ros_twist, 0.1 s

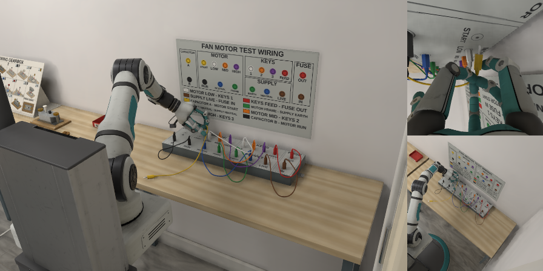R 746 120 105, 35 -73 -59, 62 -29 73, 0, tips 0 -5 133, 28 -9 147, 5 4 133, -6 5 134, -111 -36 130. Base. Camera -489 -626 814, 75 47 -46, 50 -86 -5

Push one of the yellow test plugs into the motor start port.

twist: {linear: {x: 0.000, y: 0.000, z: 0.000}, angular: {x: 0.00, y: 0.00, z: 0.00}}
gripper: {position: 0.006}
thumb: {thumb_x: 0.000, thumb_y: 0.000, thumb_z: 0.000}
index: {index_x: 0.000, index_y: 0.000, index_z: 0.000}
middle: {middle_x: 0.000, middle_y: 0.000, middle_z: 0.000}
ring: {ring_x: 0.000, ring_y: 0.000, ring_z: 0.000}
little: {little_x: 0.000, little_y: 0.000, little_z: 0.000}
cmd_vel: {linear: {x: 0.000, y: 0.000}, angular: {z: 0.00}}
